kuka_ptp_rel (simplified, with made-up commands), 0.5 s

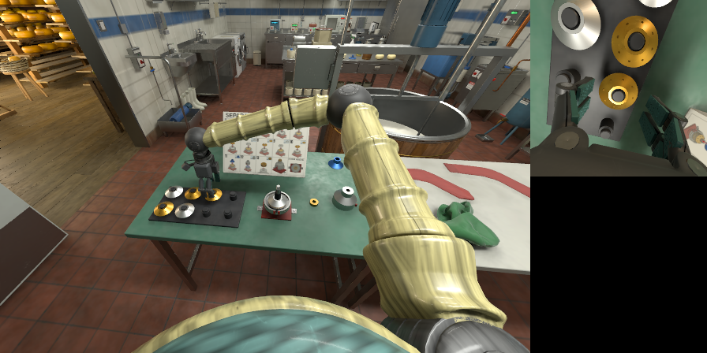R joints 103 22 69 97 100 73 2, 739 41 74, 0 0 -100, 93 -36 0, 84. Torso joints 599. Head -16 42. Camera 130 -24 653, 71 -20 -68, -28 -96 0

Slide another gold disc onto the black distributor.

PTP_REL {A1 -2.23, A2 -0.28, A3 -0.83, A4 -0.39, A5 -2.12, A6 -1.54, A7 0.41}
